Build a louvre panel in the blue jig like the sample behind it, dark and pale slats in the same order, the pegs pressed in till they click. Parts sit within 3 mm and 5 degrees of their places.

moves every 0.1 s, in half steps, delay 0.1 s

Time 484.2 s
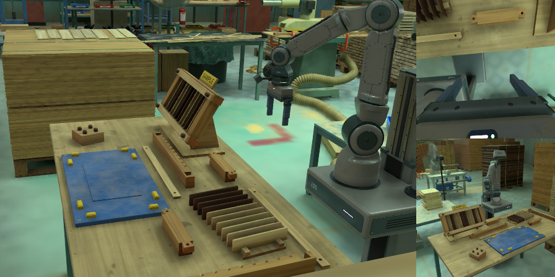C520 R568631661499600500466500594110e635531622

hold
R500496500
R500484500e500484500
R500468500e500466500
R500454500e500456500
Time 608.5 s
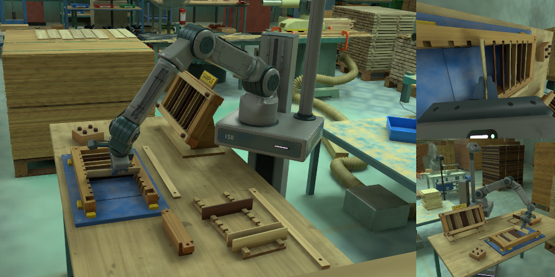C520 R429666611473582551471443577006e494559623

R495520513502502499500
R491528518502504495500
R490534520503506492500
R490534520501506493500
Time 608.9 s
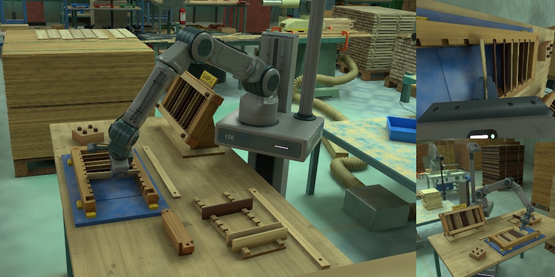C520 R428670614475582552471443577006e492561623

R494530519502504495500
R496518511
hold
hold
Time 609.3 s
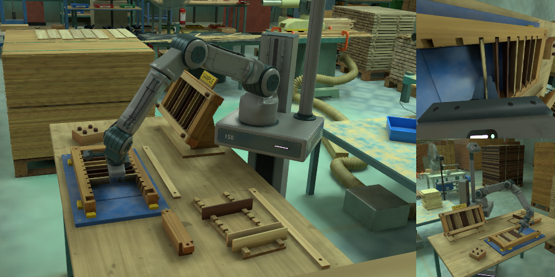C520 R426675617480582553472443577006e488566624

R500500500
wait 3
R500500500500500500514
hold
hold
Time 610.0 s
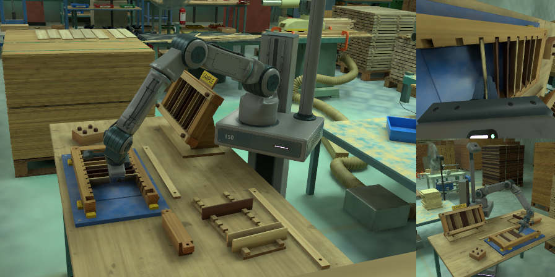C520 R426675617480582553472443577010e488566624

hold
R502494495
R506478484
R513460472
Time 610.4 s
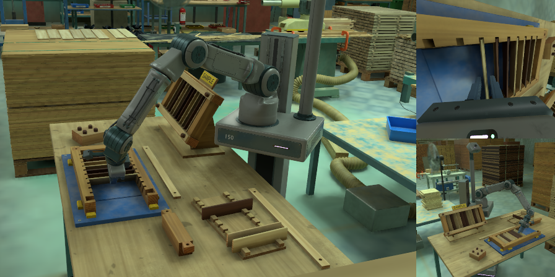C520 R427675616480582553472443577020e488566624

R521446461
R536446451497500499500
R560460444492498497500
R582478440489498496500
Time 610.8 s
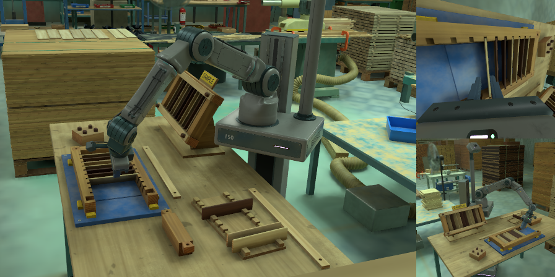C520 R433664608480583552471444578020e493560623

R593490439488498495500
R595496440488496495500
R598498441486496494500e535470494
R599498443486498494500e533474495
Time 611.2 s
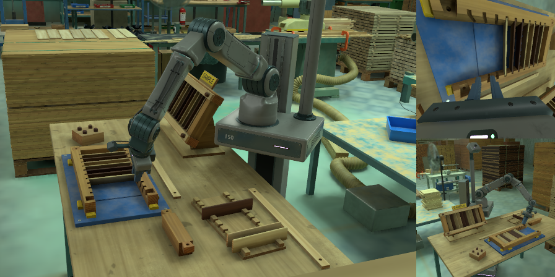C520 R452662595481588544467452581020e502552621

R597498444488498493500e534478492
R596500442488498495500e535480490
R598500441487498495500
R598498441486496494500
